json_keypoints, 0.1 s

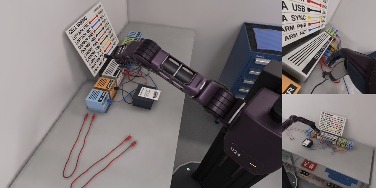R 55 -755 141, 7 -11 -99, -85 -52 0, 24, tips 12 21 105, 20 57 106, 5 57 106, -8 34 55, -18 33 50. Base. Camera 548 -50 831, -46 -50 -73, -74 68 0
{"arm": {"points": [46.3, -741.8, 259.9, 73.9, -743.9, 141.1, 36.7, -766.7, 140.9], "thumb": [12.3, 21.0, 104.8], "index": [20.0, 57.5, 105.5], "middle": [5.5, 57.1, 105.6], "ring": [-8.0, 33.9, 55.3], "little": [-17.8, 32.6, 50.0]}, "base": [0.0, 0.0, 0.000]}

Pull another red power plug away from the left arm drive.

{"arm": {"points": [55.5, -740.0, 259.1, 82.8, -739.2, 140.1, 46.3, -764.9, 140.0], "thumb": [12.3, 20.0, 104.8], "index": [20.0, 58.5, 105.5], "middle": [5.5, 57.6, 105.6], "ring": [-8.1, 34.0, 55.3], "little": [-17.6, 32.6, 50.1]}, "base": [-0.1, 0.0, 0.000]}
